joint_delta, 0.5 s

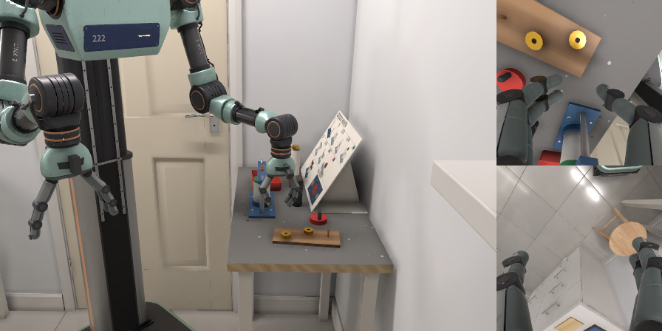R joints 18 20 97 21 -114 -87, 492 -347 293, 0 0 -100, 0 100 0, 126, tips 0 -75 146, 12 74 147, -12 74 147. L joints 6 8 81 8 -88 59, 447 292 108, -1 0 -100, -50 -87 1, 42, tips 0 30 145, 12 -28 146, -12 -29 146. Torso joints 932. Base. Camera 1264 -646 672, -67 66 -34, 70 71 0

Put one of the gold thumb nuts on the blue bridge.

R498501503502499502500 L603458297459609535499t500499500i500500500m500500500 B500500500
